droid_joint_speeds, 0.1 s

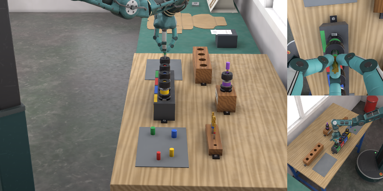R joints -2 57 40 39 -105 82, 626 86 185, 0 -1 -100, 30 -95 1, 4, tips 0 -11 152, 9 5 152, -8 5 152. Torso joints 796. Base. Camera -518 -1400 849, 52 74 -42, 82 -57 -1

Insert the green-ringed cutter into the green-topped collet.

[0.00, -0.01, -0.08, -0.01, 0.07, -0.06, 1.00, 0.000, 0.000, 0.000, 0.000, 0.000, 0.000, 0.000, 0.000, 0.000, 0.000, 0.000, 0.000, 0.00]
